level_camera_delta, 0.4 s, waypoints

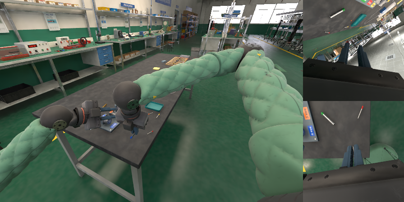R -69 389 381, 1 97 25, 95 7 -29, 5. L -177 353 459, 68 37 63, -22 -72 66, 23. Camera 493, 0 53 85, 100 0 0

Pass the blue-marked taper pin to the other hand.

R462490568475487518495 L506503505500500500500
